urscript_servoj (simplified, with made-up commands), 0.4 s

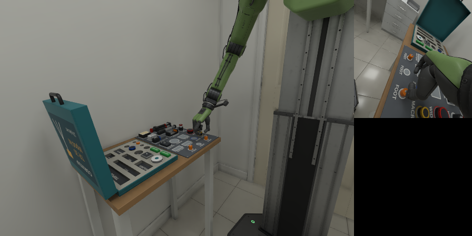R joints -49 36 86 0 40, 147 -388 841, 3 1 -100, 100 -7 2, 16, tips 17 25 107, 17 69 108, 7 44 74, -10 40 66. Torso joints 931. Base. Camera 746 127 1159, -62 -74 -27, -75 65 -6
servoj([-0.8529, 0.6277, 1.5059, 0.0046, 0.6896])
rq_move(212)
set_thumb([0.017, 0.025, 0.107])
set_index([0.017, 0.069, 0.108])
set_middle([0.007, 0.044, 0.074])
set_ring([-0.010, 0.040, 0.066])
set_torso([0.931])
set_base([0.000, 0.000, 0.0000])

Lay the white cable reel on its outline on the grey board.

servoj([-0.6381, 0.5647, 1.5464, -0.2580, 0.7366])
rq_move(172)
set_thumb([0.015, 0.015, 0.108])
set_index([0.015, 0.079, 0.108])
